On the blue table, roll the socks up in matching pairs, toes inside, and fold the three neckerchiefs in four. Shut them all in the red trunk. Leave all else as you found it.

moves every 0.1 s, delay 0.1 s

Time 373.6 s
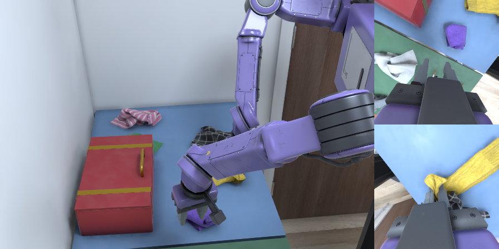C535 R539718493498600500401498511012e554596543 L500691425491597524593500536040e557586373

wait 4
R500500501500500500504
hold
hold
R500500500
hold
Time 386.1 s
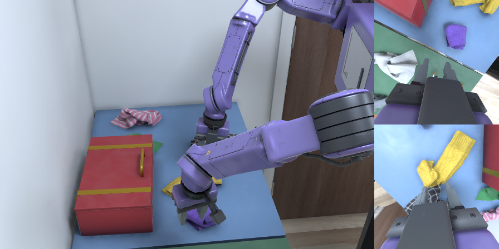C535 R514702500489599501401489510045e557588548 L500691427491597523594501534040e555583376

R497463533495499496500e516486547 L519489556491509504500
R497462534495499496500 L519489558491509504500
R496462532495499496500 L519490556492509504500
R496467528496499497500 L518493554493508505500e493479559
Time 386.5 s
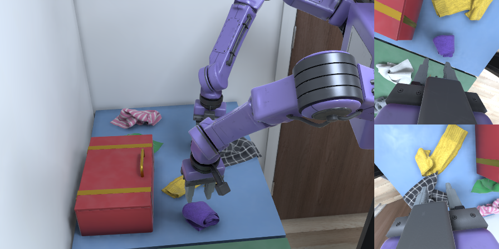C535 R513692509493600496401493510045e561584559 L505688443489598515596507526040e552576389

R496473526496499498500 L518497553493507505500e496483560
R496479525496499499500 L518499553494506506500e499486561
R496481524496499500500 L518500553494505506500e502489562
R496481524496499500500 L518501553495505506500e505491562
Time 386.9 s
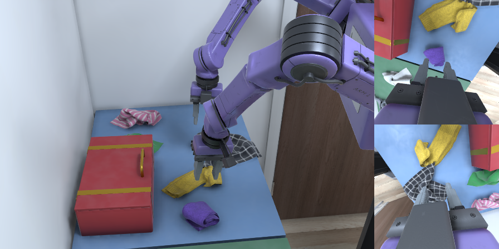C535 R512683517495599491400496509045e566582570 L511686460484598509598514517040e550570408

R496481523 L518501552495505506500e508495561
R496481523497500500500 L518501552495505506500e511498559
R496481524497500501500 L518501552494505507500e513501556
R496481524496500501500 L517500552494505507500e515503553
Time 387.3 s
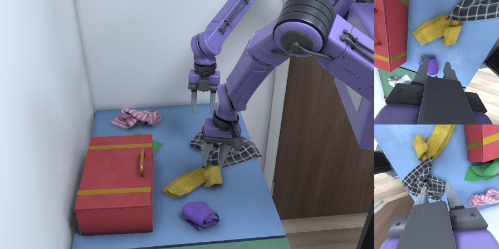C535 R510676526495599487400496508045e572581579 L517687479477597503597522510040e553568432

R497482523496499501500 L517500550495505506500e512508545
R498487517 L513500537496504504500e508507530
Le503505515
hold
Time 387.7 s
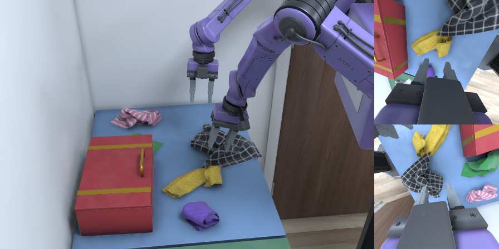C535 R509671533494598483400495508045e576581584 L522687493471596498596529504040e556570444

hold
hold
hold
R500502501 L500502501
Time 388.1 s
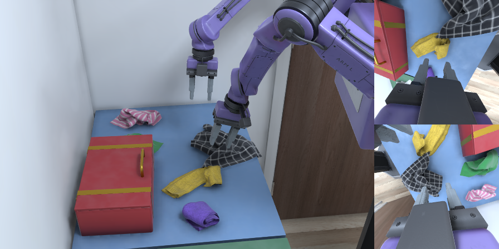C535 R509670533494598483400495508045e577581584 L522687494471596498596529503040e556570444

R500508500e500509500 L500508500e500508500
R500517499e500518500 L500517500e500517500
R500527499e499526500 L500526499e500525501
R500532500e498529499 L500532500e500529502
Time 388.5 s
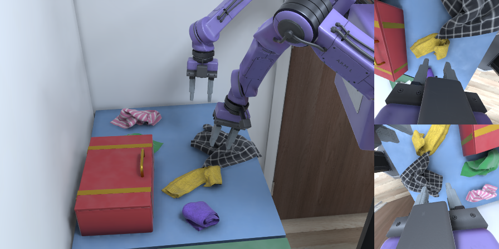C535 R509673533494598483400495508045e576583584 L522689494471596498596529503040e556572444

R500532500e499529499 L500532500e500530502
R500532500e499530499 L500532500e500530501
R500530500e500530500 L500529500e500529500
R500528500e500529500 L500528500e500528499
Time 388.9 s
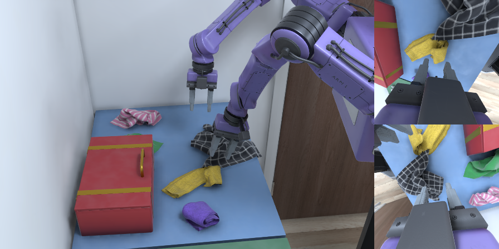C535 R509683533494598483400495508045e576592584 L522699494471596498596529503040e556582445

R500524500e501527501 L500524500e501526498
R500517500e502522501 L500517500e501520496
hold
hold
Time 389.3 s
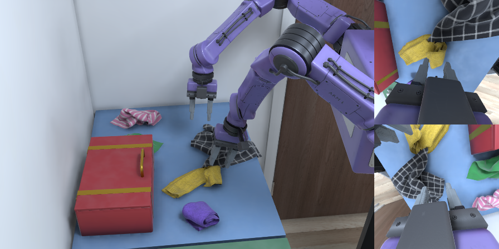C535 R509691533494598483400495508045e576601584 L522707494471596498596529503040e556590444

hold
hold
hold
L500509500501499500500e495507500
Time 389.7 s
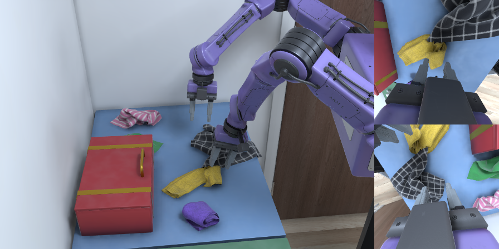C535 R509692533494598483400495508045e577602584 L522708494471596498596529503040e556591444

L500516499501498500500e490514499
L500523498501497501500e486521498
L499524498e486522497
L499518499e490517498
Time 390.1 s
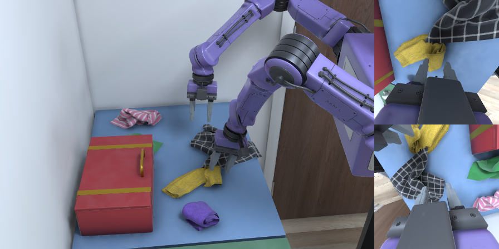C535 R509692533494598483400495508045e576602584 L522714494471596498595529506040e553596443

L500510500500499500500
hold
hold
L500500500
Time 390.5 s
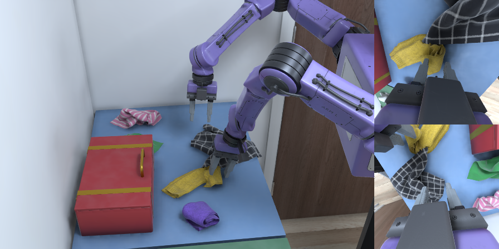C535 R509692533494598483400495508045e577602584 L522716494471596498595529507040e551599443

hold
L500501500
L500504500
L500506500
L500507500
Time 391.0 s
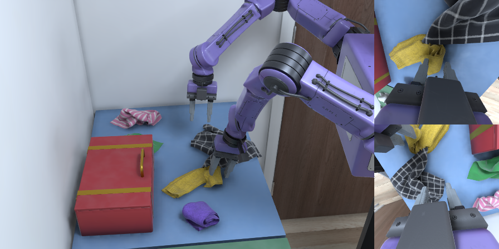C535 R509692533494598483400495508045e577602584 L522717494471596498595529507040e551599443

L500507500e496507499
L500507499e495508498
L500508499e493510495
L500508499e494510496
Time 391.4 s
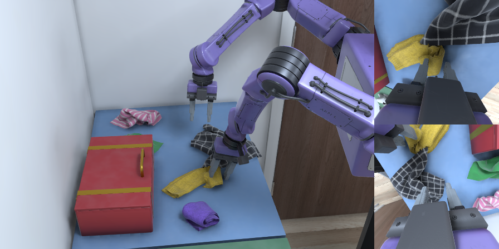C535 R509692533494598483400495508045e576602584 L522720494471596498595529507040e550602443

L500506500e496507498
Le498503498
L500500500
hold
hold
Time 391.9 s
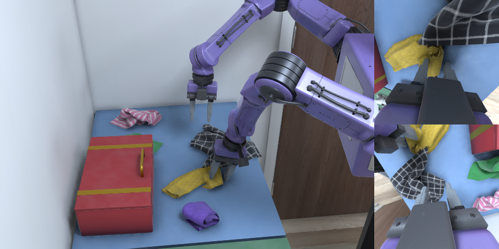C535 R509692533494598483400495508045e576602584 L522721494471596498595529507040e549603442

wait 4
L498500500500500501500
L497500500500500501494
L496500500
L495501500500500501491
L495500500500500498500
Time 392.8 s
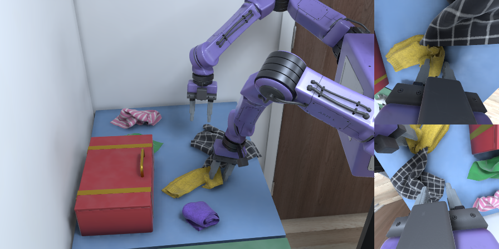C535 R509692533494598483400495508045e576602584 L521721494470595498595530507026e549603442

L495500500500500495491
L495499499501500492500
L496499499501500490495
L495499499501500489500
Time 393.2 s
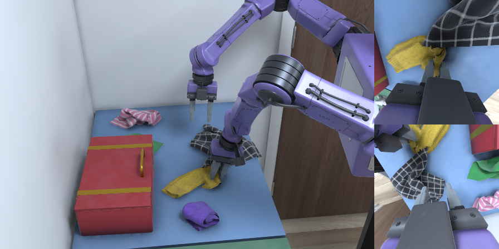C535 R509692533494598483400495508045e576602584 L520720494475597498597525507013e546606439

L495498499501500489500
hold
hold
hold
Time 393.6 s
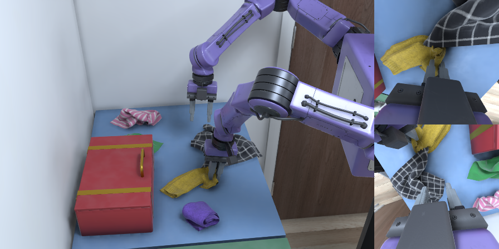C535 R509692533494598483400495508045e576602584 L518720493485599499599515507013e544609434

L500500500500500500495
hold
hold
hold
hold
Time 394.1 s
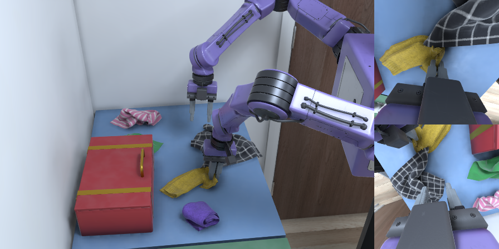C535 R509692533494598483400495508045e576602584 L518720493485599499599515507008e544609434

L500500500500500500496
L500500500500500500497
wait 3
L503495500500498497500
L506491500500497495500
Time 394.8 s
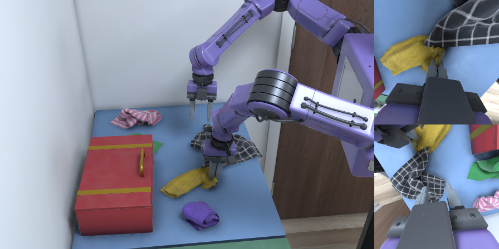C535 R509692533494598483400495508045e576602584 L518720493485599499599515507007e544609434

L508487500501496493500
L509486501501496491500
L510486501501494489500
L510488501502493486500
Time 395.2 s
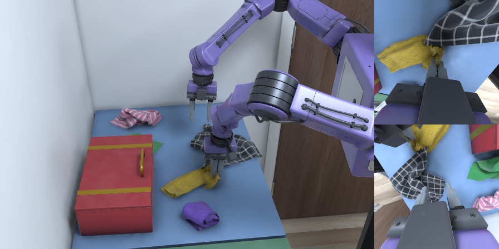C535 R509692533494598483400495508045e576602584 L521716493493600500599507511007e543608431

L511490501502493484500
L509491500503492483500
L504493499504492483500
L495493497504491483500
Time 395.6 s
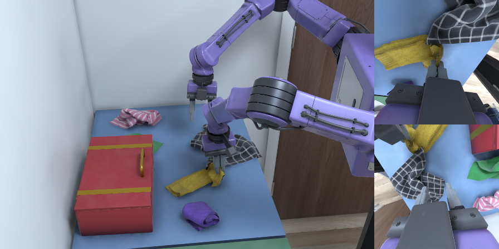C535 R509692533494598483400495508045e576602584 L524713494510600502598490519007e542611426

L490495496505491483500
L487495495505491483500
L486496495505491483500
L486496495505491484500
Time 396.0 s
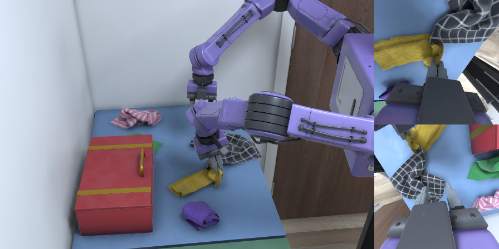C535 R509692533494598483400495508045e577602584 L521711493527596509592471527007e540618422

L485499494505490484500
L485503493506490485500
L484507492507490485500
L484508491508491485500
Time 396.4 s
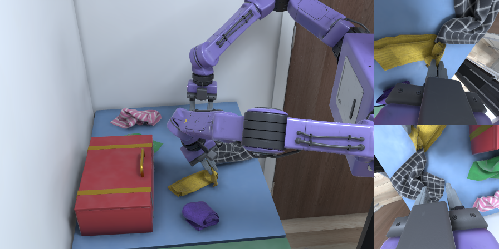C535 R509692533494598483400495508045e577602584 L516711491542589518582454535007e539626421

L484508492508490484500
L485508492507491485500
L489506494505493489500
hold
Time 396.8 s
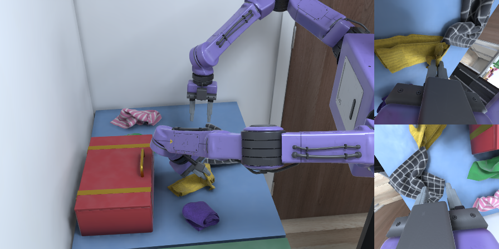C535 R509692533494598483400495508045e577602584 L511713488554579530569438538007e539636421

hold
hold
hold
hold
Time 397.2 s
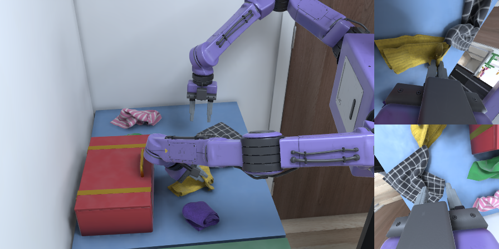C535 R509692533494598483400495508045e576602584 L510714487556577532566436538007e539638422

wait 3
L497501499499501502500
L494502498498501503500
L492503497497502505500
L492504497497502505500
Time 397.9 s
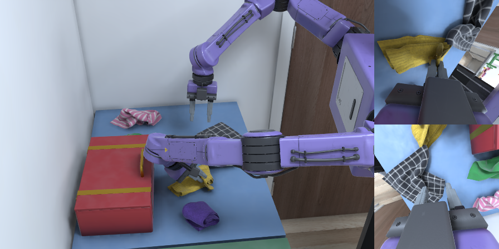C535 R509692533494598483400495508045e576602584 L509714487554579530568438539007e539637423

L492504497497502505500
L491504497497502506507
L491503496496501509500
L492502496494501512510e498487493
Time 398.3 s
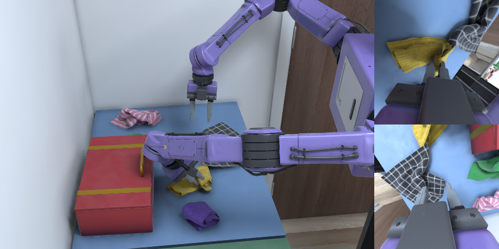C535 R509692533494598483400495508045e576602584 L506716486549583526573444539014e539636424

L492501495493500514500e498481490
L492500496492500515508
L490500495492500516500
L488500495491500516508
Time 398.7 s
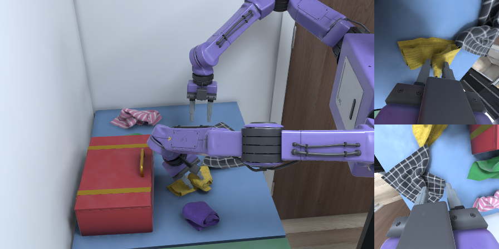C535 R509692533494598483400495508045e576602584 L503716485535592519581460543032e539630422

L487501494491500517500
L486499494491500516500
L489494495492500515500
L493487497493500513500
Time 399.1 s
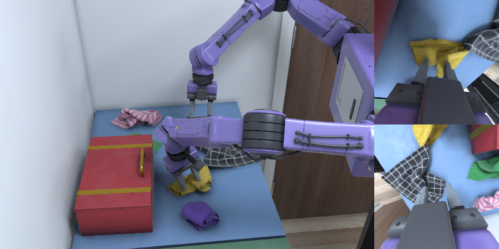C535 R509692533494598483400495508045e576602584 L499716483519598510586479546040e539623423

L496482498494500512500
L500480500494500512503
L508483503493501513500
L517487507493503514500
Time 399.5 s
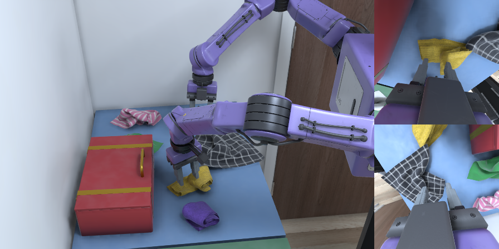C535 R509692533494598483400495508045e576602584 L499710483505600503588494547043e541613424

L523491510492504515500e513466518
L526492511492504516500
L527492511492504516500
L526492510493504515500
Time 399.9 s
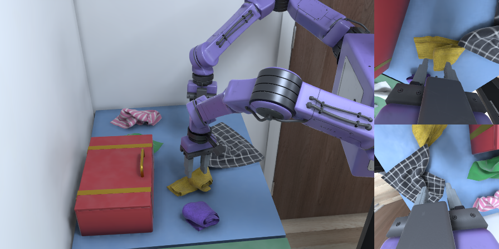C535 R509692533494598483400495508045e576602584 L506707486487599494589514543043e545602431

L520495507495503511500
hold
hold
hold
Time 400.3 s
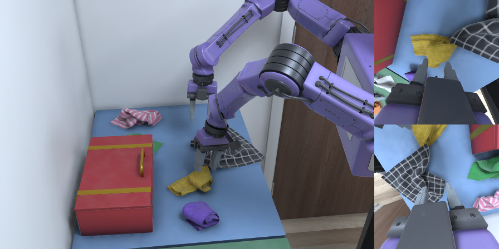C535 R509692533494598483400495508045e576602584 L511706488478597491589524540043e550596437

hold
hold
L503507506499503502503
L505515512498506503505
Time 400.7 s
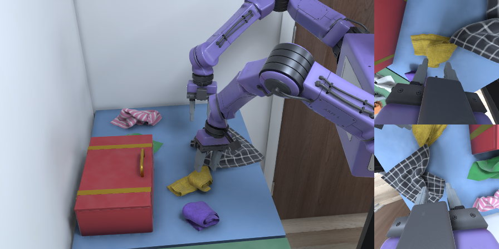C535 R509692533494598483400495508045e576602584 L511706488477597491589525539046e550597437

L507522517498508505500e502514523
L506523519498509505500e500517521
L505518514e499514514
L503510508499504503500e499509508
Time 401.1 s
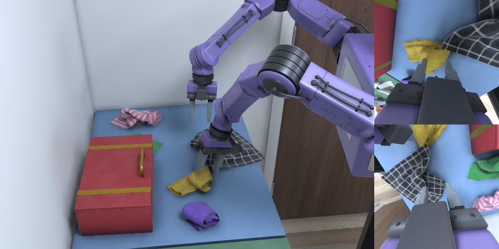C535 R509692533494598483400495508045e576602584 L513713494472596490590530531048e550601444

Le500504503
hold
hold
hold
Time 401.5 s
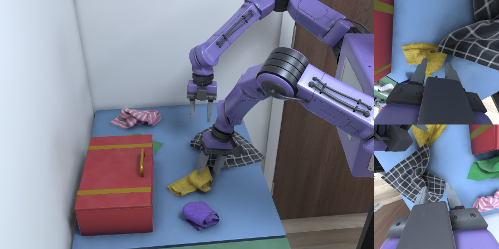C535 R509692533494598483400495508045e577602584 L513714494470595490590531529048e550602444

L500501500
L500503500
L500505500e496506497
L500507500e494509496
L500508500e494509495
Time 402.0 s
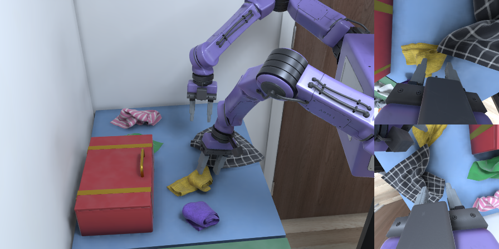C535 R509692533494598483400495508045e577602584 L513716494470595490590531529048e549604444

L500508500e495509497
L500508499
L500508500
L500508500
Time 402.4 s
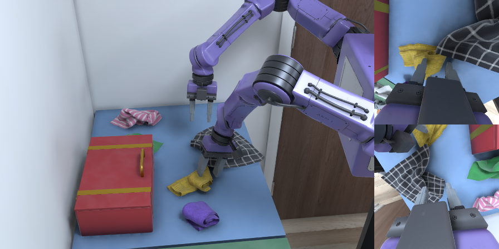C535 R509692533494598483400495508045e576602584 L513718494470595490590531529048e548606443

L500508500
L500506500
L500504500
hold
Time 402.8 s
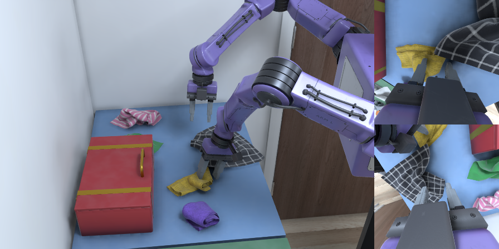C535 R509692533494598483400495508045e576602584 L513720494470595490590531529048e548608444

hold
L498501499
L496501498500500501491
L494501498
L493501497500500501482
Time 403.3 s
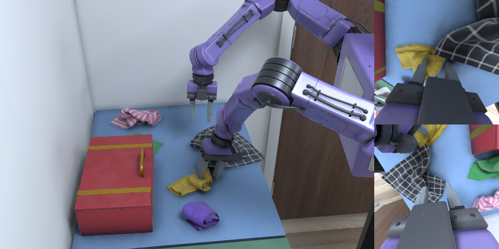C535 R509692533494598483400495508045e576602584 L512720494470595490590532529039e548608444

L494500498501500498500
L495499498502500494490
L495498498503500491490
L495498498503500489495
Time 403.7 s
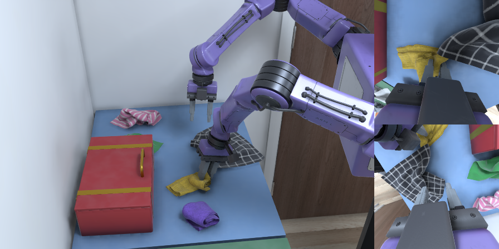C535 R509692533494598483400495508045e576602584 L511720493474596492592527530019e546609441

L494498498503500489500
L495498498503500490500
L497499499503500493500
L498499499502500496500
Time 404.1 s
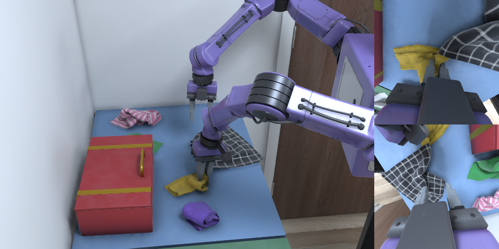C535 R509692533494598483400495508045e577602584 L509720493485599495594516530014e543613435

hold
L499500500500500499494
L500500500
hold
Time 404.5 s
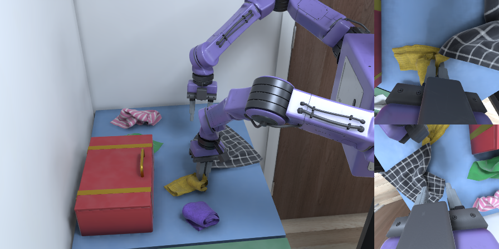C535 R509692533494598483400495508045e576602584 L509719493487599496594514530009e543613435

hold
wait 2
L500500500500500500496
L500500500500500500497
L502498500500499499500
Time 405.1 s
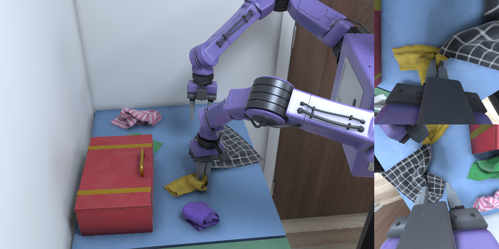C535 R509692533494598483400495508045e576602584 L509719493487599496594514530008e543613435

L506493501501498497500
L510488502502497495500
L513485503502496494500
L515485503503495493500
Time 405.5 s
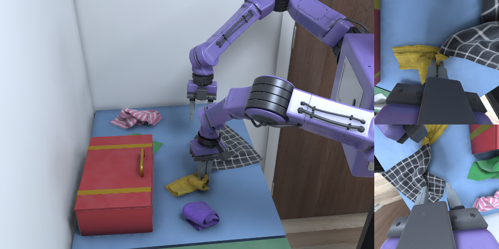C535 R509692533494598483400495508045e576602584 L511717493490599497594510533008e543612433

L517487503503495492500
L517490503504495491500
L517492503504495490500e496504487
L518493503504495490500
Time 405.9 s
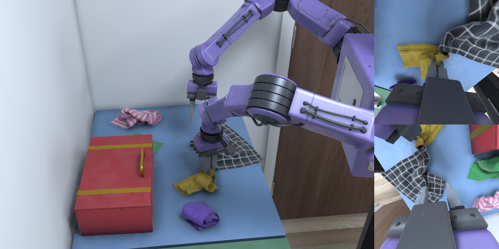C535 R509692533494598483400495508045e576602584 L516713494499600500593501538008e543610430

L517493503504495490500
L513492501505494489500
L503492497507493486500
L492492493509493483500
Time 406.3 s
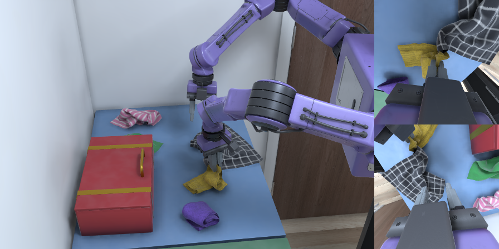C535 R509692533494598483400495508045e577602584 L521711495510599505590489543008e541612425

L483492489510492481500
L482493489509493483500
L487495492506495488500
hold
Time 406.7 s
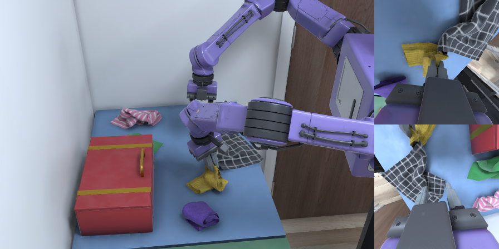C535 R509692533494598483400495508045e577602584 L516708492528595516582468548008e539619418

hold
hold
hold
L495503498503499497500
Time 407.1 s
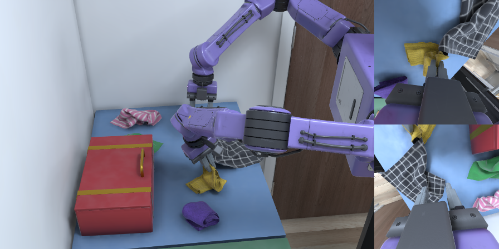C535 R509692533494598483400495508045e577602584 L516708492531593518580464548008e539620418

L491506496505498493500
L487508494506497490500
L485508493507497489500
L485508492507497490500
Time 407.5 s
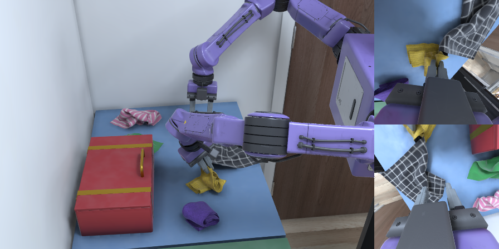C535 R509692533494598483400495508045e577602584 L513710490537590523576457548008e539626417

L485508493507497490500
L487508493
L490509494
L491509495
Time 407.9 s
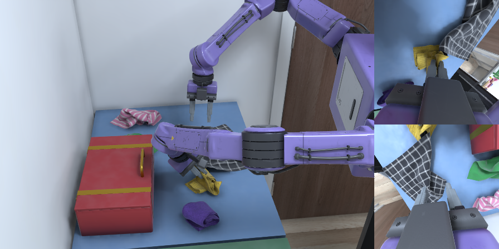C535 R509692533494598483400495508045e577602584 L509712488544585529570447547008e538632417

L492508496
L495506497
L497503498
hold
